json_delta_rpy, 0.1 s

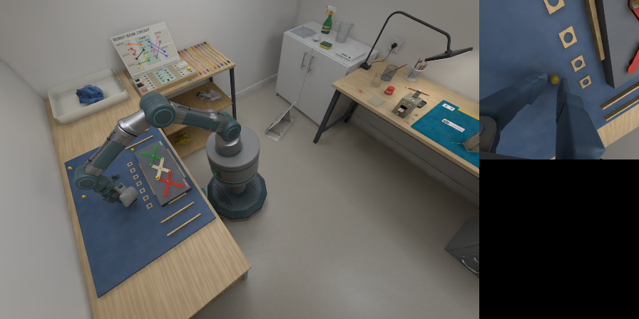R 625 60 879, -20 21 -96, -66 69 29, 22. Base. Camera 406 668 1778, -31 -46 -83, -81 59 -2

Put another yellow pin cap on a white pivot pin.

{"arm": {"position": {"x": 0.0, "y": -0.4, "z": -3.3}}}
